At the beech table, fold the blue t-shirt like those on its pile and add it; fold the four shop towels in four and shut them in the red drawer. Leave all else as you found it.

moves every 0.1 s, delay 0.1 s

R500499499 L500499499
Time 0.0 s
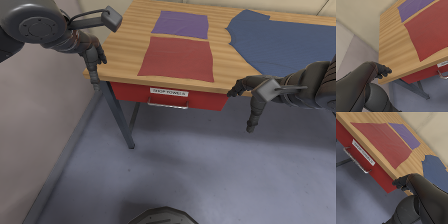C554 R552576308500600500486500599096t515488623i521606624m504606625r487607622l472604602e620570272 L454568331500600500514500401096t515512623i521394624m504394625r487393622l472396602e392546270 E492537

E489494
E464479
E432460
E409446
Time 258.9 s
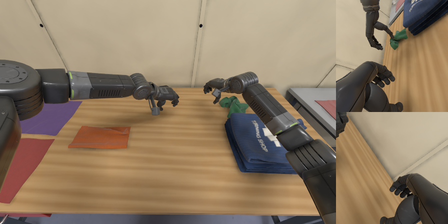C543 R554613398500597526457477587059t515510624i521584625m504584625r487584622l472587609e595588295 L499613379499594534410514459049t515485624i521421626m504421626r487421622l473419610e420542309 E500541

B509436501
B508439501
B508440501
B508444500
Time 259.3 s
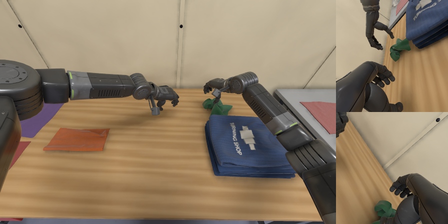C543 R554613398500597526457477587059t515510624i521584625m504584625r487584622l472587609e592588295 L499613379499594534410514459049t515485624i521421626m504421626r487421622l473419610e416542309 E500541

B507447500
B506451501
B506455501
B506460500
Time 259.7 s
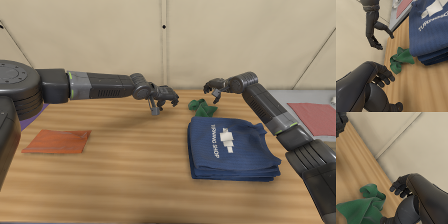C543 R554613398500597526457477587059t515510624i521584625m504584625r487584622l472587609e592588295 L498613379499594534410514459049t515485624i521421626m504421626r487421622l473419610e417542309 E500541

B505465500
B504470501
B503476500
B502481500
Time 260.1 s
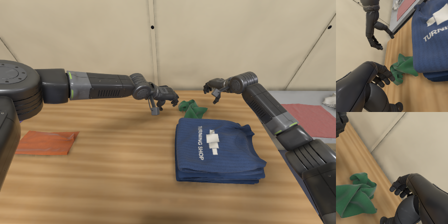C543 R554613398500597526457477587059t515510624i521584625m504584625r487584622l472587609e593588295 L498613379499594534410514459049t515485624i521421626m504421626r487421622l473419610e417542309 E500541

B502488500
B501494500
hold
hold
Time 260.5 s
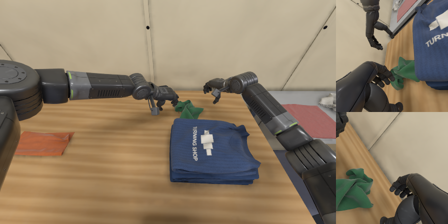C543 R554613398500597526457477587059t515510624i521584625m504584625r487584622l472587609e594588295 L498613379499594534410514459049t515485624i521421626m504421626r487421622l473419610e419542309 E500541

hold
hold
hold
R499499499 E495506
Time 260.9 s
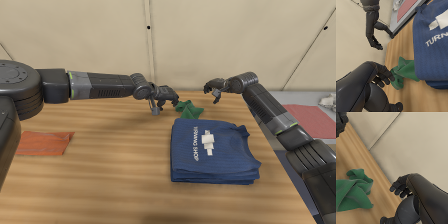C543 R555613398500597526457477587059t515510624i521584625m504584625r487584622l472587609e595588295 L499613379499594534410514459049t515485624i521421626m504421626r487421622l473419610e420542309 E500541

E485519
R498498499 E476531
E477529
hold
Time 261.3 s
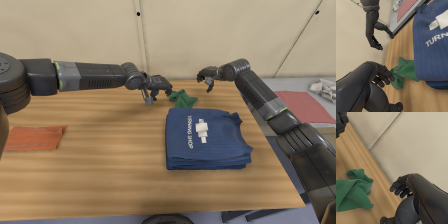C548 R543611402498597526452477584059t515510624i521584625m504584625r487584622l472587609e591586302 L489611380497594534413514454049t515485624i521421626m504421626r487421622l473419610e415540305 E496546

hold
hold
hold
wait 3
R499501500499501500500
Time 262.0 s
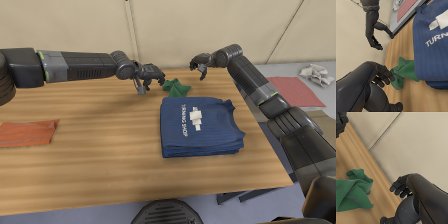C551 R537610405497597525449477583059t515510624i521584625m504584625r487584622l472587609e588585306 L484610380496594534414514450049t515485624i521421626m504421626r487421622l473419610e412540302 E494549

R497504503498503500500
R494509507496507500500
R492514509494510500500l501499500
R491519511492512500500
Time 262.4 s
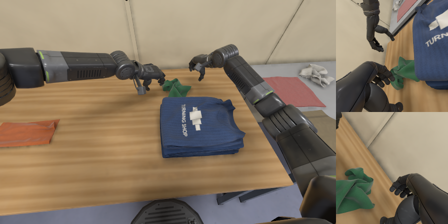C551 R535613407499598521454480587059t515510624i521584625m504584625r487584622l472587609e585585308 L484610380496594534414514450049t515485624i521421626m504421626r487421622l473419610e412540302 E494549

R491522512491513500500
R492525511491514500500
R493528510492514500500t500501500m500499500
R493530508493513500500
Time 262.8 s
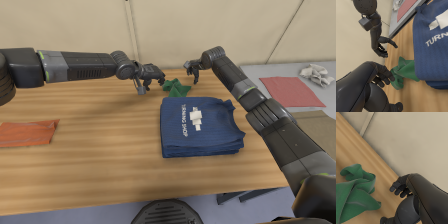C551 R533623411501600509471492595059t515510624i521584625m504584625r487584622l473586610e573584312 L484610380496594533414514450049t515485624i521421626m504421626r487421622l473419610e412540302 E494549

R494530507494510500500
R495531505497506500500
R496531503
R498523501
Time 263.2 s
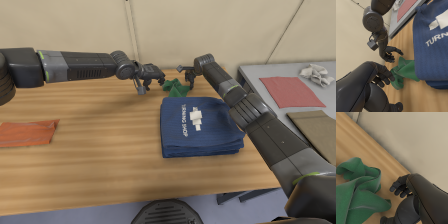C551 R531636414501600501483499599058t515510624i521584625m504583625r487584622l473586610e561582315 L484610380496594534414514450049t515485624i521421626m504421626r487421622l473419610e412539302 E494549

R499514500
R500506499
R499501498500500500500
hold
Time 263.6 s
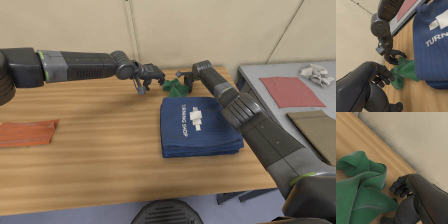C551 R530642414501600502483499599058t515510624i521584625m504583625r487584622l473586610e555582315 L484610380496594534414514450049t515485624i521421626m504421626r487421622l473419610e412539302 E494549

hold
hold
R499498499t500503500i500498500r500497500l500497500
R498498499t501509500i500495501m500498500r500494500l500494500
R497497498t500505500i500494500m500495500r500495500l500497500
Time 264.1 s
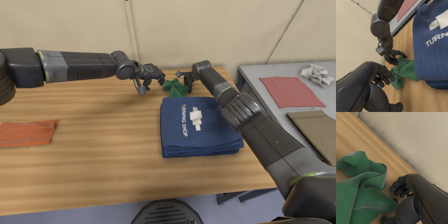C551 R530642415501600501483499599056t515512624i521583625m504583625r487583622l473584610e555582315 L484610380496594534414514450049t515485624i521421626m504421626r487421622l473419610e412539302 E494549

Rt500504500i500495500r500495500l500497500
R499497497t500503500i500495500m500495500r500496500l500497500
R499497498t500501500i500499500m500499500l500496500
Rt500507499i500496499m500498499
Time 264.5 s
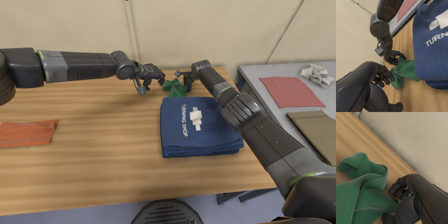C551 R529642414501600501483499599044t515518624i521576625m504577625r487577622l473579610e555582315 L484610380496594534414514450049t515485624i521421626m504421626r487421622l473419610e412540302 E494549

Rt500501500i500499500m500498500l500500499
Rt500504500i500497500l500499500
Rt500509499i500494500m500496500r500494500l500495500
Rt500501500i500497500m500496500r500497500l500497500
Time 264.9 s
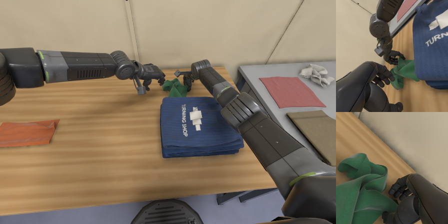C551 R529642414501600501483499599038t515521624i521573625m504575625r487576622l473577609e555581315 L484610380496594534414514450049t515485624i521421626m504421626r487421622l473419610e412540302 E494549

R499498498t500505500i500497500m500498500r500494500l500494500
Rt500496501i500502500m500499500r500501500l500501500
Ri500501500r500497500l500497500
Rt500503499i500497500m500498500r500495500l500496500
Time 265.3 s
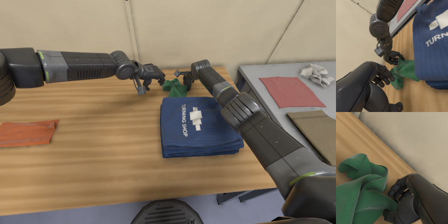C551 R529642414501600501483499599032t515525624i521571625m504572625r487571622l473573609e554581315 L484610380496594534414514450049t515485624i521421626m504421626r487421622l473419610e412540302 E494549

Rt500501500i500499500r500498500l500498500
Rt500505499i500499500m500499500r500498500l500498500
Rt501512498i500496499m500497499r500499500l500498500
Rt500501500i500499500m500499500r500499500l500499500
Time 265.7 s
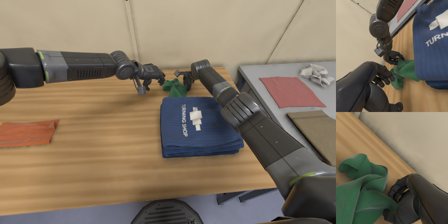C551 R528642414501600501483499599028t515527624i521570625m504571625r487568622l473570609e554581315 L484610380496594534414514450049t515485624i521421626m504421626r487421622l473419610e412539302 E494549

Rt500504499i500496500m500498500r500497500l500497500
Rt499495502i500499501m500497501r500499500l500500499
Rt500504500i500499500m500499500r500498500l500499500
Rt501513497i500494499m500497499r500498500l500499500
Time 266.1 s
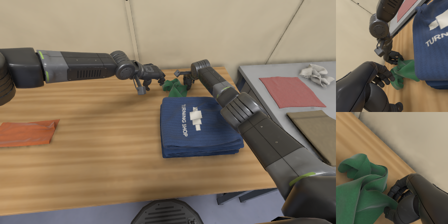C551 R528642414501600501483499599022t515530624i521566625m504568625r487565622l473567609e554581315 L484610380496594534414514450049t515485624i521421626m504421626r487421622l473419610e412540302 E494549

Rt502523492i499489497m500494498r500497500l500497500
Rl500497500
Rt501511496i500493498m500495499r500497500l500497500
Rl500497500
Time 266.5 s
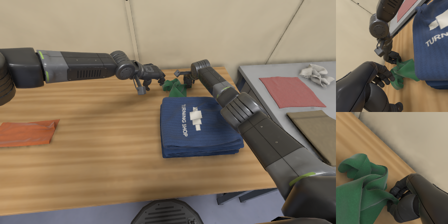C551 R528642414501600501483499599001t516546619i520560624m504562624r487563622l472565609e554581315 L484610380496594534414514450049t515485624i521421626m504421626r487421622l473419610e412540302 E494549

Ri500493498m500498500r500498500
Rt501508497i499492498m500497500r500498500l500497500
Rt501509497r500498500
Ri499491497r500498500
Rt501510496i500490497m500497499r500498500l500498500
Rt501510496r500498500
Ri500489497
Rm501497499l500499500
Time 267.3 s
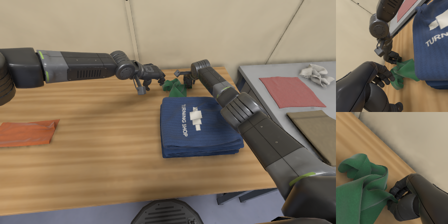C551 R529642414501600501483499599000t516547620i521561625m504559624r487558622l472559609e554581315 L484610380496594534414514450049t515485624i521421626m504421626r487421622l473419610e412540302 E494549

Rt501511495r500499500
Ri499488496m500496499l500499500
Rm500496499r500499500
hold
R501498497r500499500l500499500
Rt501512495
hold
